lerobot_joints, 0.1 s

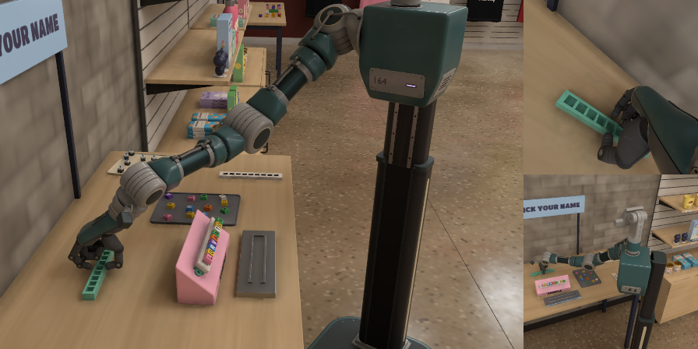R joints 47 17 -13 41 -10 -64 58, 704 -371 11, 0 0 -100, 58 -82 0, 16, tips 17 25 106, 17 69 107, 6 44 74, -10 40 66, -21 39 60. Torso joints 775. Base. Camera 1329 456 678, -76 -51 -41, -56 83 2
{"j1.pos": 47.0, "j2.pos": 16.7, "j3.pos": -12.7, "j4.pos": 40.6, "j5.pos": -10.3, "j6.pos": -64.3, "j7.pos": 58.1, "grip.pos": 16, "thumb_x.pos": 17.3, "thumb_y.pos": 25.4, "thumb_z.pos": 106.3, "index_x.pos": 17.1, "index_y.pos": 68.5, "index_z.pos": 107.4, "middle_x.pos": 6.1, "middle_y.pos": 43.6, "middle_z.pos": 73.9, "ring_x.pos": -9.8, "ring_y.pos": 40.4, "ring_z.pos": 66.1, "little_x.pos": -20.9, "little_y.pos": 38.7, "little_z.pos": 59.9, "t1.pos": 774.6, "forward.pos": 0.0, "left.pos": 0.0, "turn_left.pos": 0.0}

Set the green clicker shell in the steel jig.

{"j1.pos": 47.0, "j2.pos": 16.6, "j3.pos": -12.7, "j4.pos": 39.7, "j5.pos": -10.5, "j6.pos": -63.4, "j7.pos": 58.5, "grip.pos": 16, "thumb_x.pos": 17.1, "thumb_y.pos": 24.9, "thumb_z.pos": 106.8, "index_x.pos": 17.1, "index_y.pos": 67.7, "index_z.pos": 107.5, "middle_x.pos": 5.5, "middle_y.pos": 43.6, "middle_z.pos": 74.2, "ring_x.pos": -9.9, "ring_y.pos": 40.6, "ring_z.pos": 66.0, "little_x.pos": -20.7, "little_y.pos": 38.7, "little_z.pos": 60.1, "t1.pos": 774.6, "forward.pos": 0.0, "left.pos": 0.0, "turn_left.pos": 0.0}
